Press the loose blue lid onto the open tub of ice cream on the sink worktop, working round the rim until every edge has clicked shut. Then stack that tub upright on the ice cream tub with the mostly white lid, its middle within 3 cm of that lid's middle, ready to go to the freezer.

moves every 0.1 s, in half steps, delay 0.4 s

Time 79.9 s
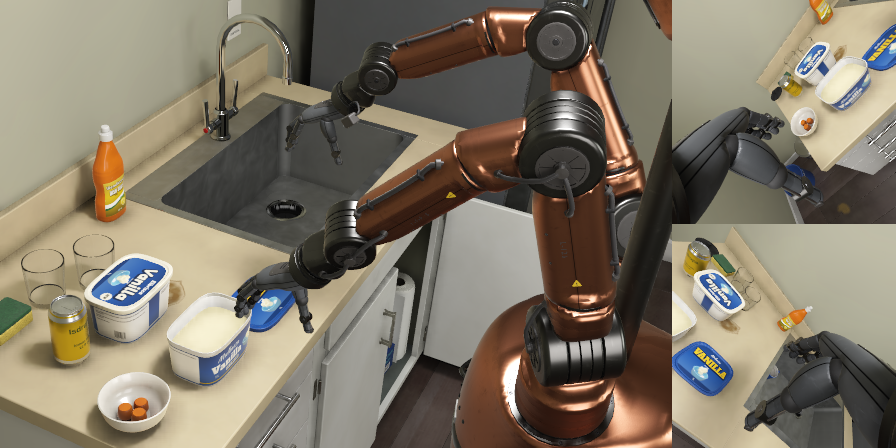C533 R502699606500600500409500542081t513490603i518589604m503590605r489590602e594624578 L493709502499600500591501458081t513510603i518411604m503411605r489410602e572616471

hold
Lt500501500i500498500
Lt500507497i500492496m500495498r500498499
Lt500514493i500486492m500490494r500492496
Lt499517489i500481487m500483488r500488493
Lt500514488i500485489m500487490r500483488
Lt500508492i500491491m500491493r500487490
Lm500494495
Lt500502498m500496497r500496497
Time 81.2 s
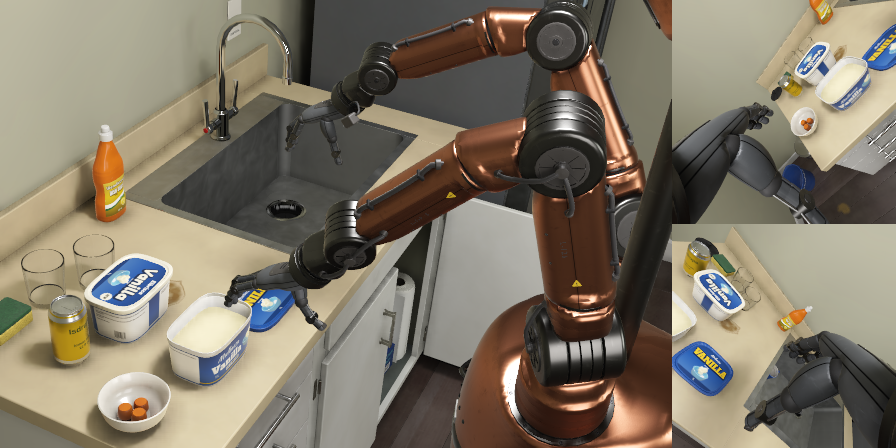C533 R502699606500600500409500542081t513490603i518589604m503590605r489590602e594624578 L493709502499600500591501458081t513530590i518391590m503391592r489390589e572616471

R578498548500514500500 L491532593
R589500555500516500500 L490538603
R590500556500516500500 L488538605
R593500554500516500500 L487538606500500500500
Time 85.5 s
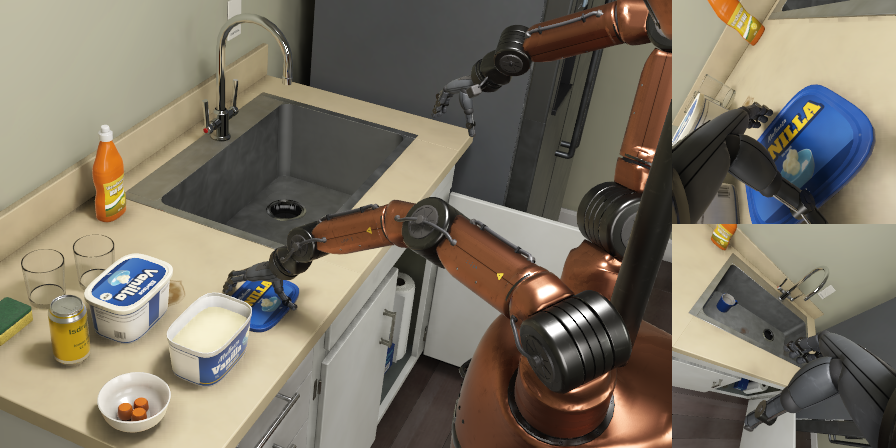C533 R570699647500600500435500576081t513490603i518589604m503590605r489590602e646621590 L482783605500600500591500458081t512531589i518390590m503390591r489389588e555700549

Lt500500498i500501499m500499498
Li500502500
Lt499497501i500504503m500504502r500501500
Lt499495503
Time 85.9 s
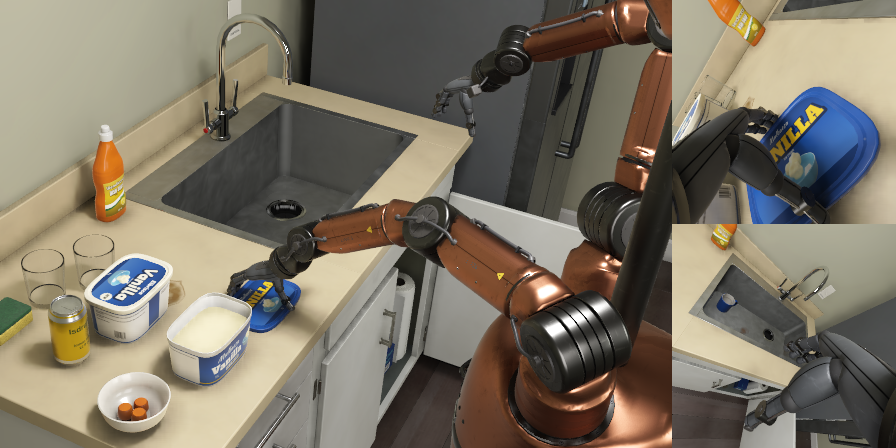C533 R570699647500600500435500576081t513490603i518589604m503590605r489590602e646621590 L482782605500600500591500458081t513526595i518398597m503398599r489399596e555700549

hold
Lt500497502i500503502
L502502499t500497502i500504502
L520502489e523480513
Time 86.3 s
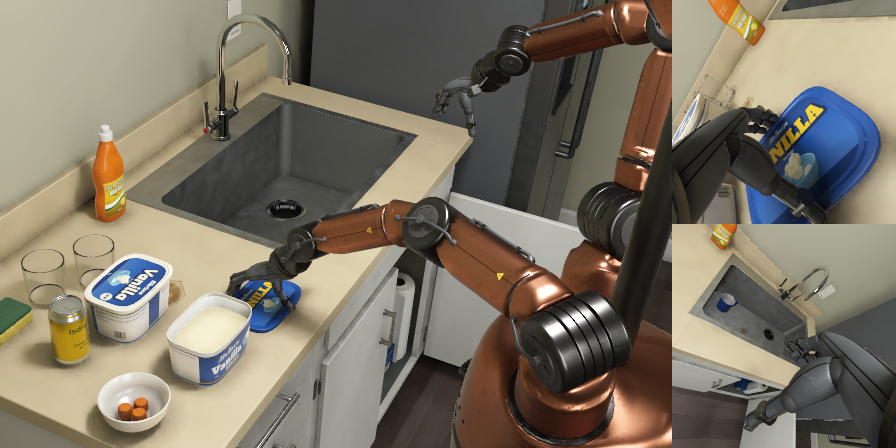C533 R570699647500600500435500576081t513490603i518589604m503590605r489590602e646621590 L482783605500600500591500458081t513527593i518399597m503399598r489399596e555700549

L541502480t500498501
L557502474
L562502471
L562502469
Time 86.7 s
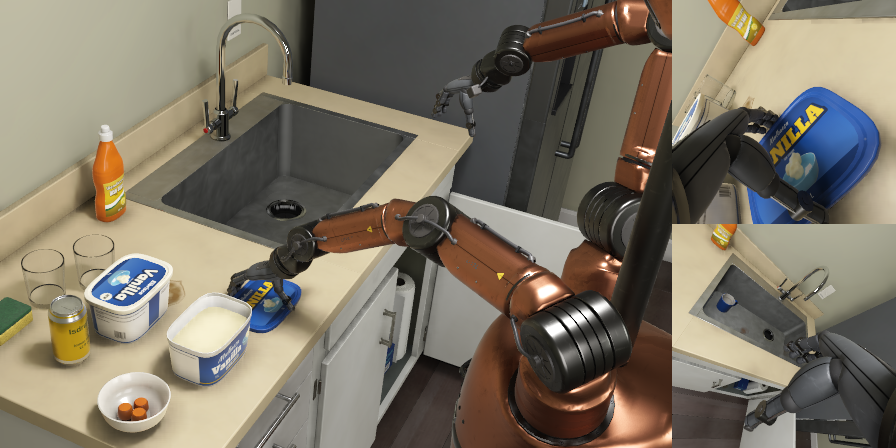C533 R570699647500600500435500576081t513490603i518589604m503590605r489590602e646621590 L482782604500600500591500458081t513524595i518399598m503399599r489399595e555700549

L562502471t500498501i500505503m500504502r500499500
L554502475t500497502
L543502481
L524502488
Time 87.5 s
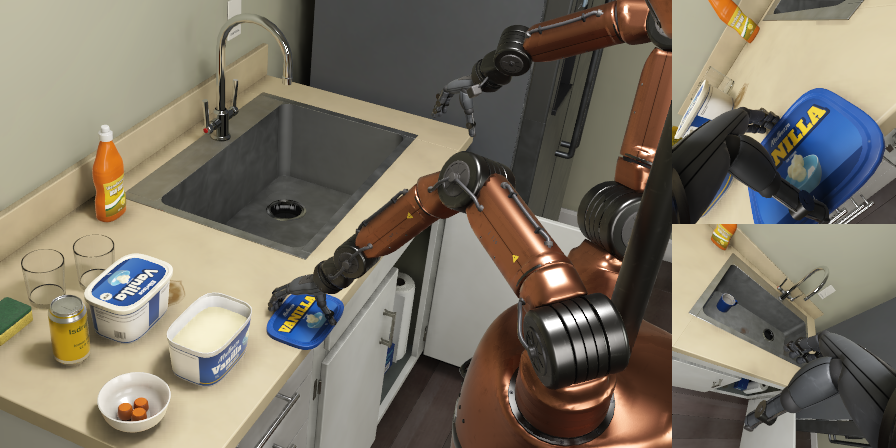C533 R570699647500600500435500576081t513490603i518589604m503590605r489590602e646621590 L504782595500600500591500458081t513522596i518402599m503401600r489398595e567679554

Lt499501499i500499499m500497498r500498498
Lt499506496i500491494m500490493r500493495
Lt499510493i500486490m500490492r500490493
Lt500509492i500488491m500489491r500492493
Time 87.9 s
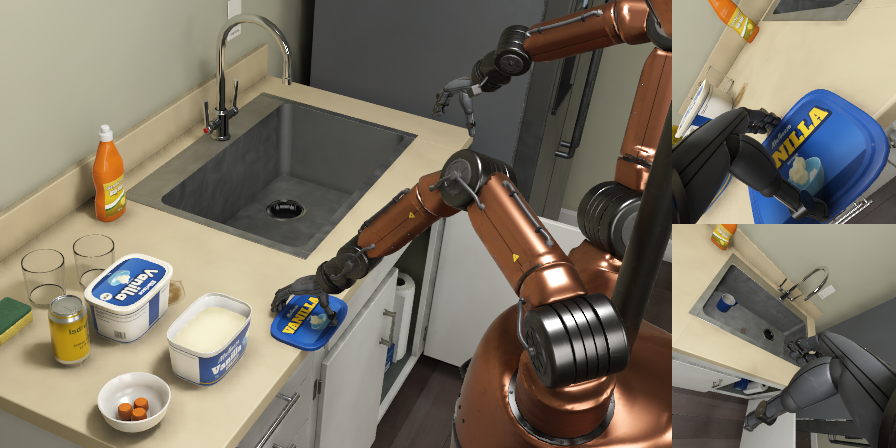C533 R570699647500600500435500576081t513490603i518589604m503590605r489590602e646621590 L504782594500600500591500458081t513521597i518404600m503404602r489399596e568679554

Lt500505495
hold
Lm500498499
hold
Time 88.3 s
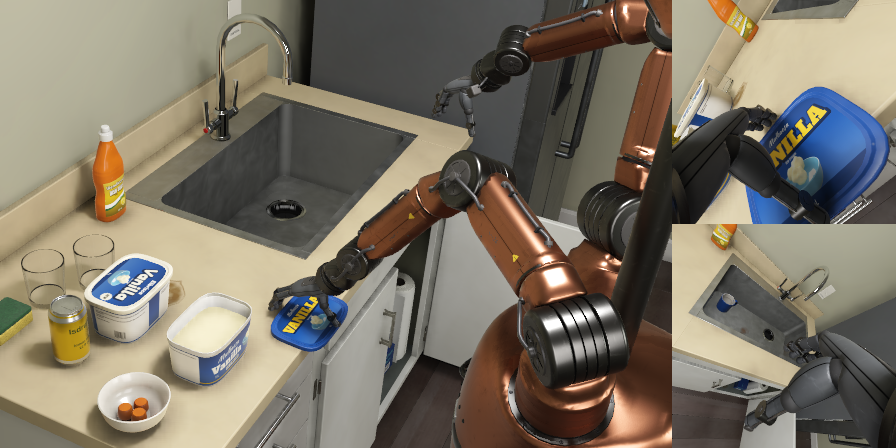C533 R570699647500600500435500576081t513490603i518589604m503590605r489590602e646621590 L504783594500600500591500458081t512528593i518394593m503395595r489392591e568679554

hold
L500470500504496499500t500494506i500512509m500512509r500512509
L501444498509490496500t500488509
L506440493519476491500i500512509m500512509r500511509
L513450489531464486500t500492505i500512508m500512508r500511507
L518466486538460483500i500512507m500512506r500511506
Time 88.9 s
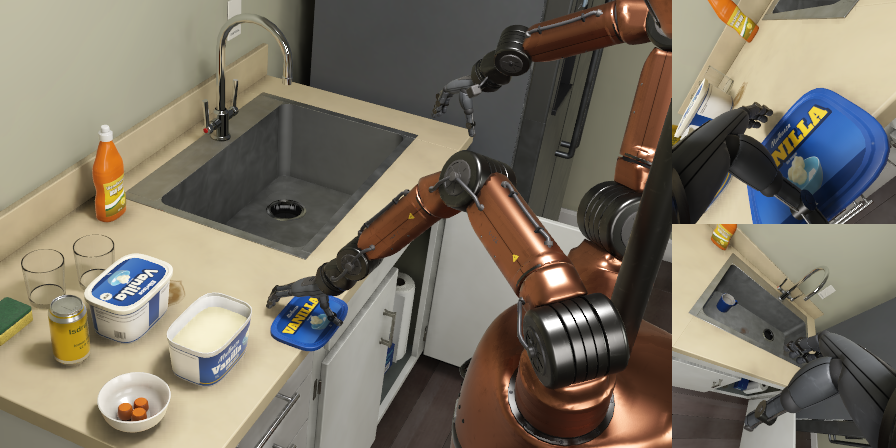C533 R570699647500600500435500576081t513490603i518589604m503590605r489590602e646621590 L504782594500600500591500458081t512531589i518390590m503389591r489389588e568677553

L519480484538458481500t500497502i500514505m500513504r500512504
L519488484538456481500t500496502i500513502m500512501r500511502
L521488485540456482500t500494503i500511500m500512500r500513501
L523488485540456482500t500492504i500507499m500512500r500512500
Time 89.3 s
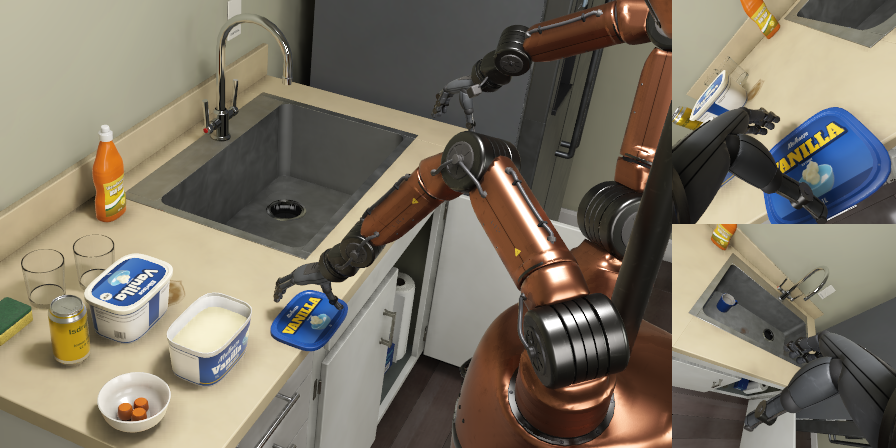C533 R570699647500600500435500576081t513490603i518589604m503590605r489590602e646621590 L506771593505599515596499473081t512520598i518404601m503403602r489403598e566666549

L522488487540456482500t500489503i500509499m500512500r500511500
L524490488540456482500t500488502i500511500m500512500r500511500
L525490486540456482500t500490501i500505500m500505500r500505500
L524490488540458482500t500487500i500505500m500504500r500505500
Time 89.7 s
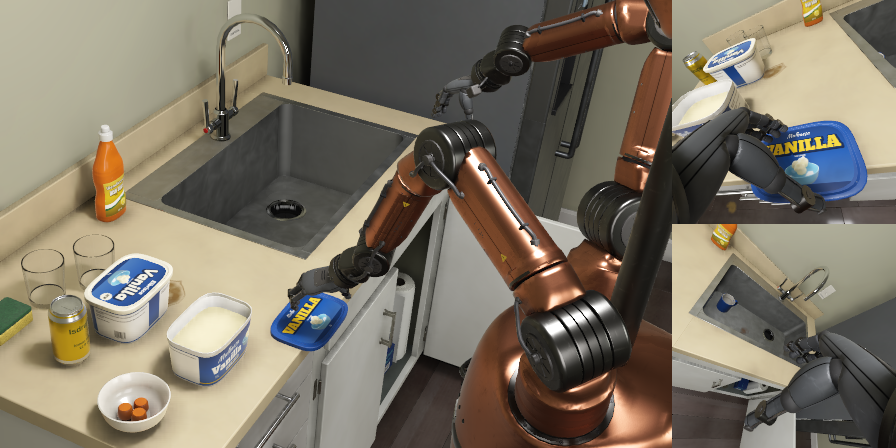C533 R570699647500600500435500576081t513490603i518589604m503590605r489590602e646621590 L510767591508589546599489504081t513515601i518422606m503419605r489418602e552658539

L524494488540458482500t500488500r500503500
L522500487541456480500t500488500
L522506489538456481500t500498500i500503500m500502500e477532492
L519514491538456481500t500495500i500505500m500503500
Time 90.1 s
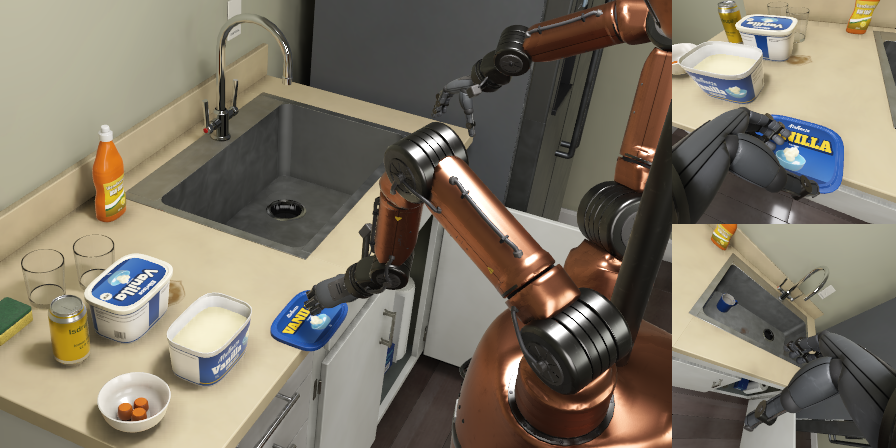C533 R570699647500600500435500576081t513490603i518589604m503590605r489590602e646621590 L515764589499570571591470530056t513502604i518432605m503433605r489431602e542658530

L521522493540456482500t500499500i500501500m500501500
L518526495540456482500t500493500i500501500m500501500
L516528494540456482500t500498500i500497500m500498500
L516528496540454482500t500499500
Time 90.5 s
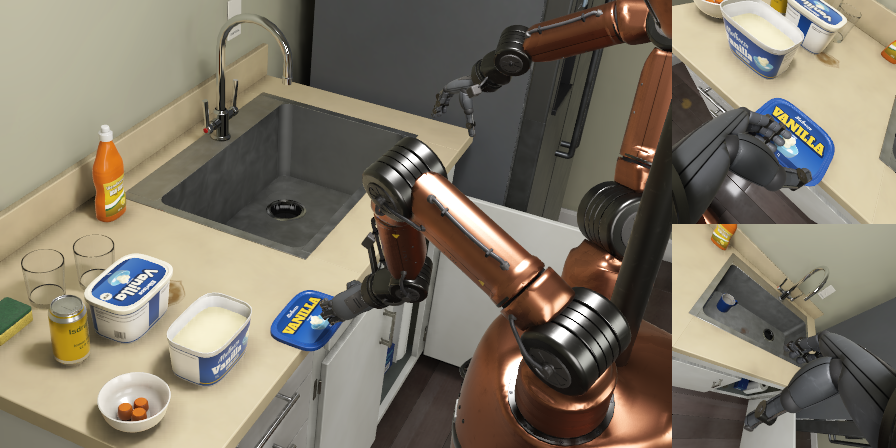C533 R570699647500600500435500576081t513490603i518589604m503590605r489590602e646621590 L519763587482547586573448544042t513489605i517435605m503435605r489434602e535663525

L518526497540456482500m500499500
L518526497540456482500
L518526497540456482500
L518526497540456482500
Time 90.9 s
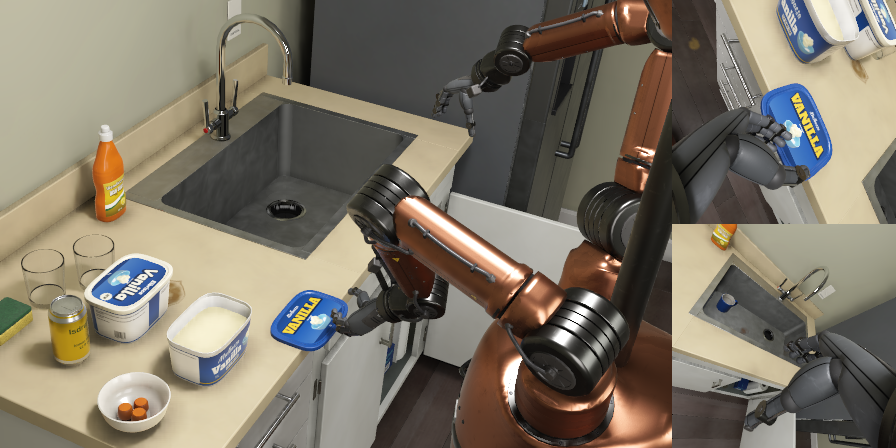C533 R570699647500600500435500576081t513490603i518589604m503590605r489590602e646621590 L522768586458525587549425545036t513485605i518437605m503436605r489434602e530676525

L517526498538456481500
L515524500536458483500
L513520499533462484500
L511516499528472489500
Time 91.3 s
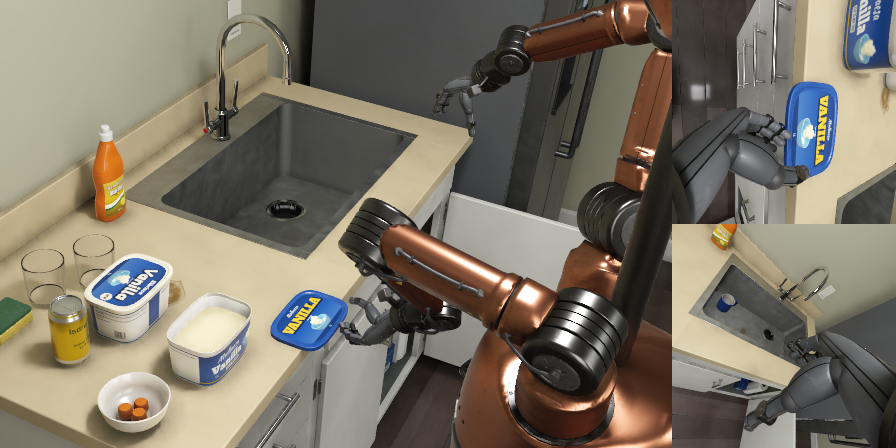C533 R570699647500600500435500576081t513490603i518589604m503590605r489590602e646621590 L525773585433508574524408532038t512486605i518435605m503435605r489434602e528690526

L509512498519480493500
L504506499510490494500
hold
hold
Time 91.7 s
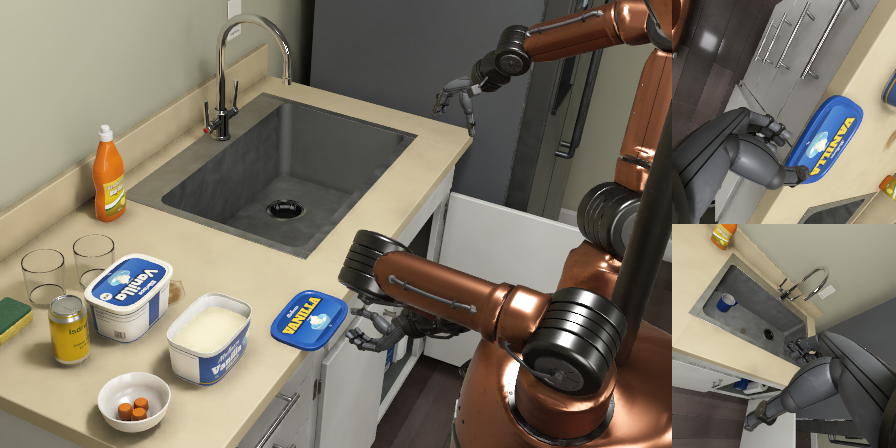C533 R570699647500600500435500576081t513490603i518589604m503590605r489590602e646621590 L527778584414501550504401509039t512486605i518435605m503435605r489434602e529703526

L478502504499496502500
L456506511499492502500
L451506513
L461502512
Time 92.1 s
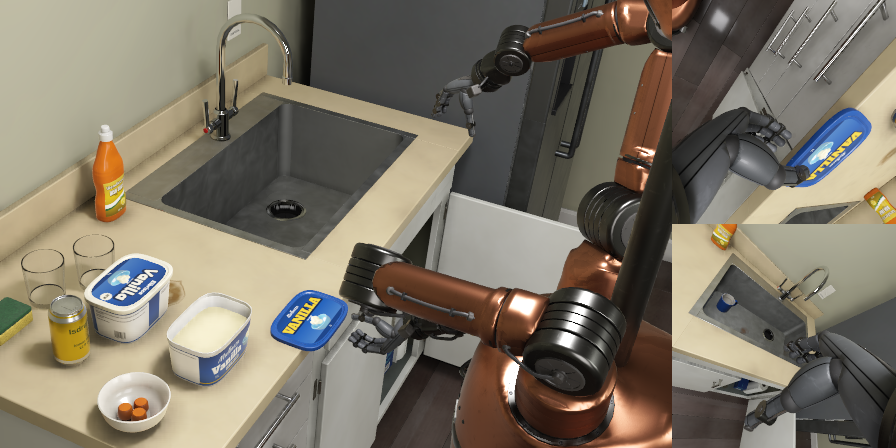C533 R570699647500600500435500576081t513490603i518589604m503590605r489590602e646621590 L528780583409501542500400500039t512486605i518435605m503435605r489434602e529707525

L478498506
L493498502
hold
hold
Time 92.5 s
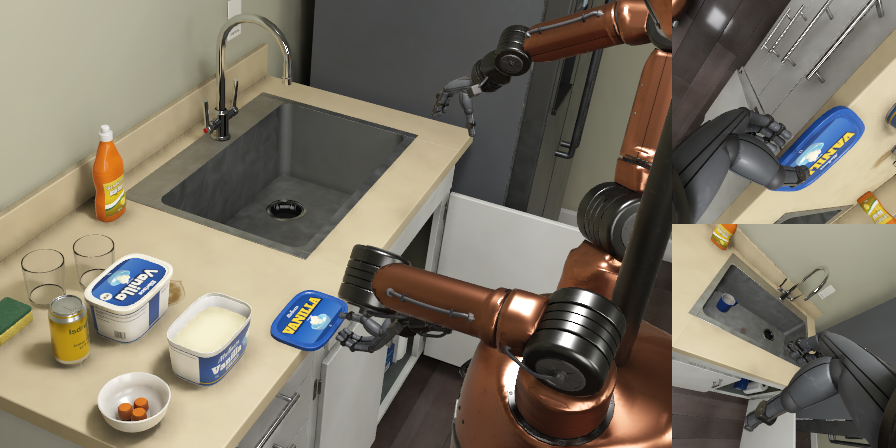C533 R570699647500600500435500576081t513490603i518589604m503590605r489590602e646621590 L521781585408500539500400501039t512486605i518435605m503435605r489434602e528707524

hold
Lt500493500i500503500m500503500r500503500
Lt498494501i502502501m499502501
Lt499490499i501505499m500505498
Lt500490499i501505500m500505499
Lt501490498i500505499m500505498
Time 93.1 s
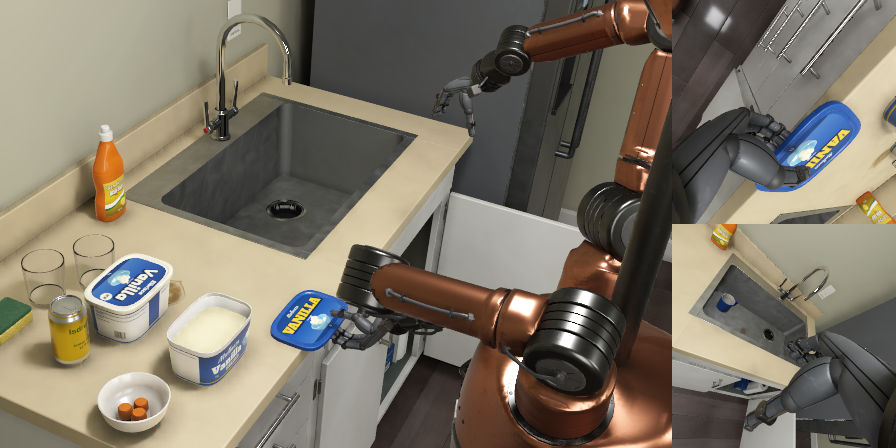C533 R570699647500600500435500576081t513490603i518589604m503590605r489590602e646621590 L518781586408500539500400501039t512486605i518435605m503435605r489434602e528707524

Lt501490498i500505499m500505498
Lt501491498i500505499m500505498
Lt501492499i500505499m500505498
Lt501493499i500505499m500505498
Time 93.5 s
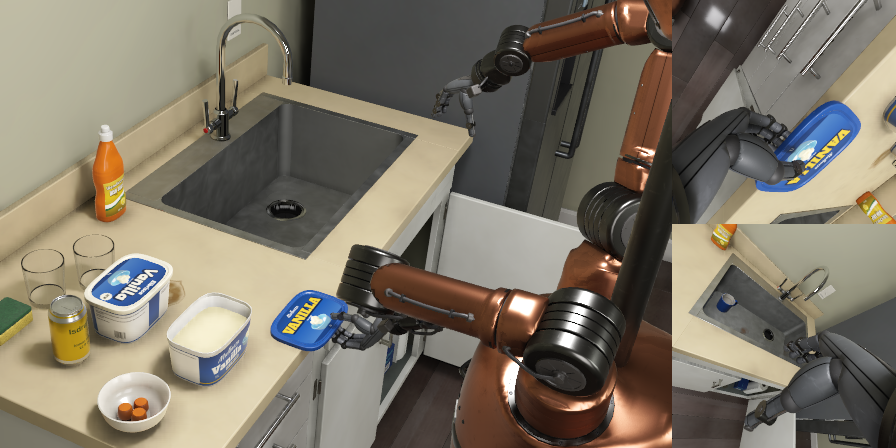C533 R570699647500600500435500576081t513490603i518589604m503590605r489590602e646621590 L518781586408500539500400501024t512477604i519440605m503440604r489437602e528707524

Lt501493498i500505498m500505498
Lt502492498i499505499m500505498
Lt502491496i499505498
L500494500t502490496m501504498
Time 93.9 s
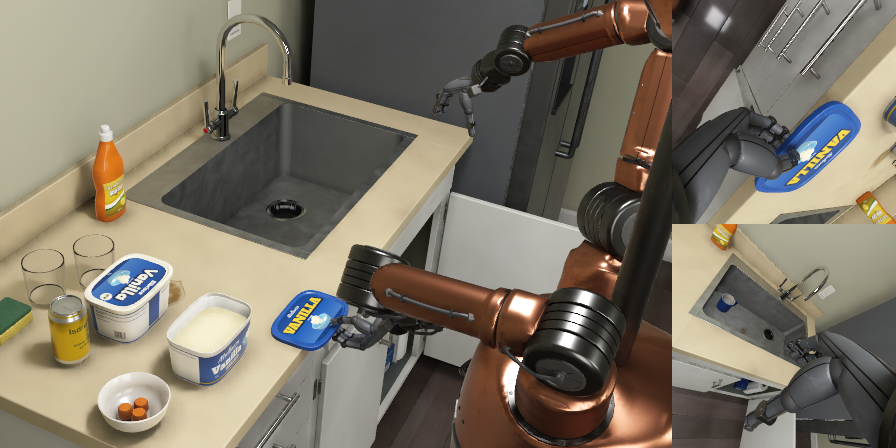C533 R570699647500600500435500576081t513490603i518589604m503590605r489590602e646621590 L518781586408500539500400501005t513465602i519447604m503447602r489437602e528707524

L500470500t502490495e494472498
L500440500t502490495
L500414500t502489494
L499400498501502498500
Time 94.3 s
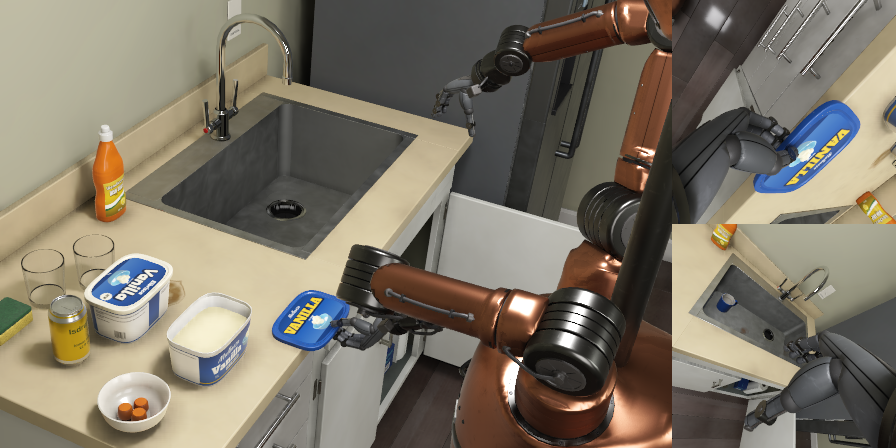C533 R570699647500600500435500576081t513490603i518589604m503590605r489590602e646621590 L518781586408500539500400501000t514462602i518449603m503449601r489437602e528707524

L488394491
L475398479
L453416460499502502500
L436438447
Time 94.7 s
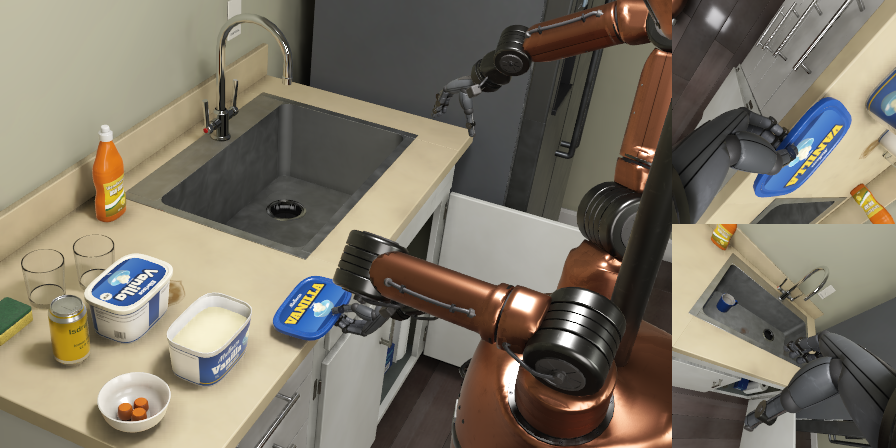C533 R570699647500600500435500576081t513490603i518589604m503590605r489590602e646621590 L518769586408500539500400501000t515460601i518448603m504450600r489437602e526698523

L422458437502502501500
L416474429
L416484427500502500500
L418484430
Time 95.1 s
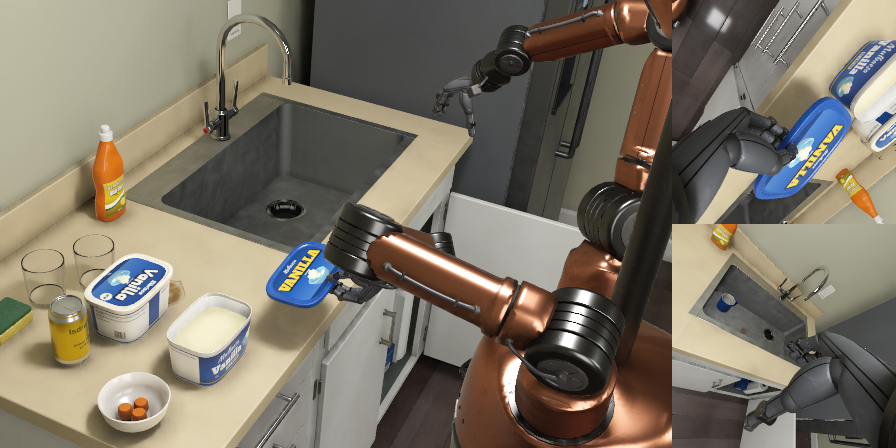C533 R570699647500600500435500576081t513490603i518589604m503590605r489590602e646621590 L511747580409500541500400501000t515460601i518448603m504450600r489437602e520678508

L420484435500502500500
L426486438
L441490449
L458492464
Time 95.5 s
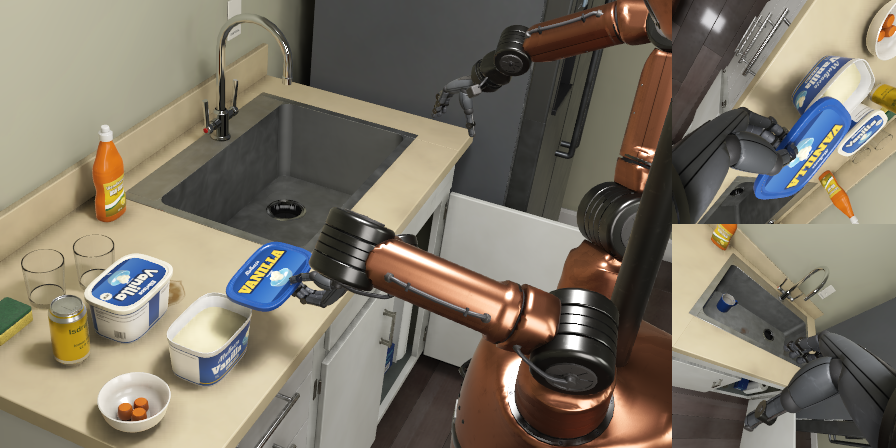C533 R570699647500600500435500576081t513490603i518589604m503590605r489590602e646621590 L495741567409500542500400500000t515460601i518448603m504450600r489437602e517672492

L478496482
hold
hold
hold
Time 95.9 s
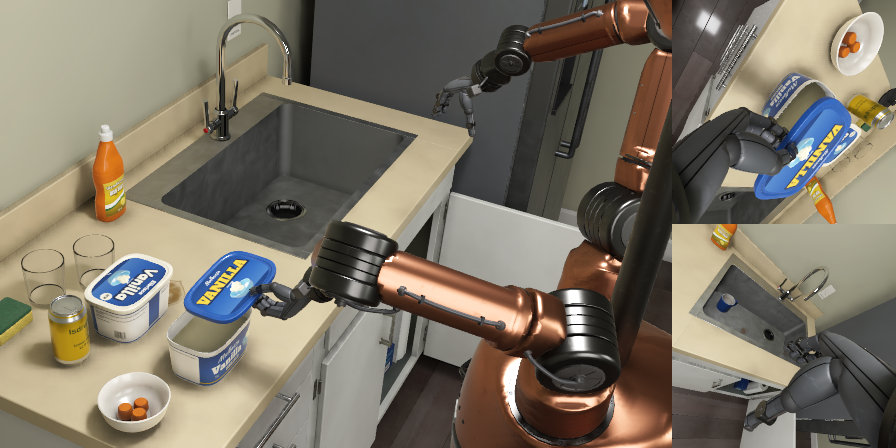C533 R570699647500600500435500576081t513490603i518589604m503590605r489590602e646621590 L479739554410500543500400500000t515460601i518448603m504450600r489437602e517667477

hold
L502498501500502500500
L501500502
hold
hold
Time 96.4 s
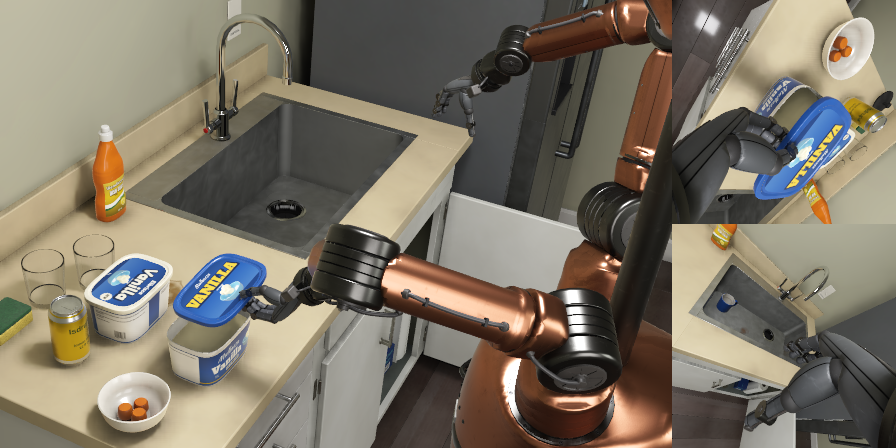C533 R570699647500600500435500576081t513490603i518589604m503590605r489590602e646621590 L477738551410500543500400500000t515460601i518448603m504450600r489437602e518666475

L500498500
hold
L500502500499498502500
L499524502496496505500
L499546504493494511500
L499562504490492514500
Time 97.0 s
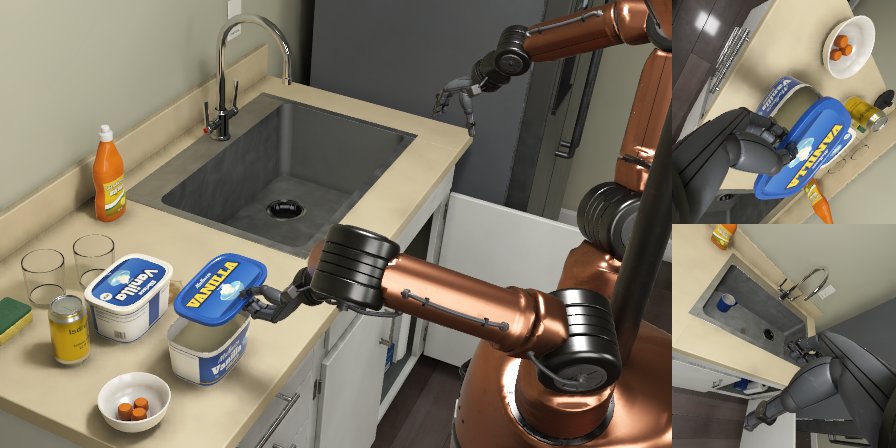C533 R570699647500600500435500576081t513490603i518589604m503590605r489590602e646621590 L477738552410500544500400500000t515460601i518448603m504450600r489437602e517666475

L501566504488492515500
L501556502491494512500
L502542501
L501534498
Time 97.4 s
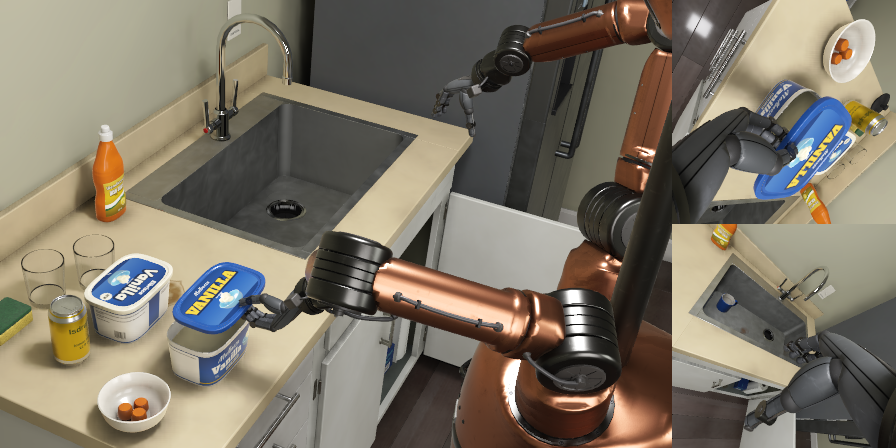C533 R570699647500600500435500576081t513490603i518589604m503590605r489590602e646621590 L476745552409497541505400504000t515460601i518448603m504450600r489437602e516671478

L500526500
L502516501
hold
hold
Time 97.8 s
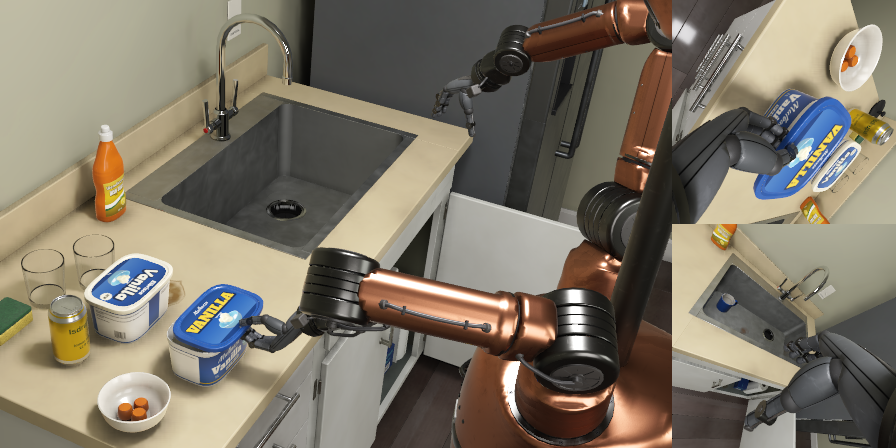C533 R570699647500600500435500576081t513490603i518589604m503590605r489590602e646621590 L476757553408493538512401509000t515460601i518448603m504450600r489437602e514684486

hold
hold
hold
L498498499
hold
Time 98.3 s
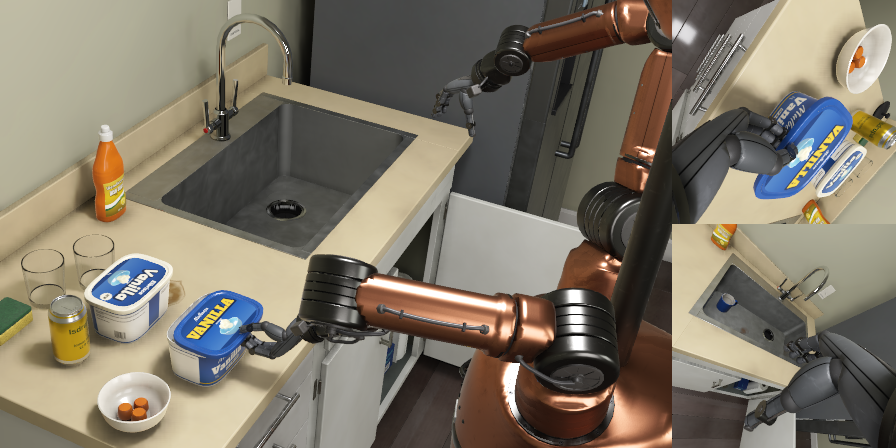C533 R570699647500600500435500576081t513490603i518589604m503590605r489590602e646621590 L477759553408493538512401509000t515460601i518448603m504450600r489437602e513686486

hold
L501500498
hold
Lt500495499i500504499m500503499
Lt500498500i500501500m500501500
Lt500501500i500499500m500499500r500499500
Lt500502499i500497500m500497500r500496500
